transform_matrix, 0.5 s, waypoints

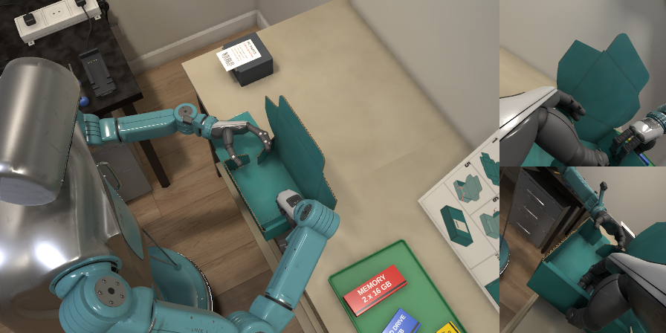R 500 -129 40, 0 -2 -100, 2 100 -2, 31, tips 15 23 124, 21 67 124, 4 72 125. L 491 60 78, 3 -100 -8, -99 -2 -11, 69, tips 19 -6 125, 21 -90 126, 5 -90 125. Base. Camera 267 -524 1209, 16 44 -89, 90 -44 -6
right matrix: -1.000 0.023 0.000 0.500 0.022 0.999 -0.023 -0.129 -0.001 -0.023 -1.000 0.040; gripper: 0.031; thumb: 0.015 0.023 0.124; index: 0.021 0.067 0.124; middle: 0.004 0.072 0.125
left matrix: -0.106 -0.994 0.032 0.491 -0.086 -0.023 -0.996 0.060 0.991 -0.109 -0.083 0.078; gripper: 0.069; thumb: 0.019 -0.006 0.125; index: 0.021 -0.090 0.126; middle: 0.005 -0.090 0.125
base: 0.000 0.000 0.000

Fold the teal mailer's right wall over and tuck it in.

right matrix: -1.000 -0.025 0.001 0.500 -0.025 0.986 -0.166 -0.129 0.003 -0.166 -0.986 0.026; gripper: 0.011; thumb: 0.015 0.030 0.123; index: 0.021 0.062 0.125; middle: 0.004 0.068 0.125
left matrix: -0.103 -0.994 0.034 0.490 -0.090 -0.024 -0.996 0.061 0.991 -0.106 -0.087 0.075; gripper: 0.070; thumb: 0.015 -0.004 0.124; middle: 0.004 -0.089 0.125
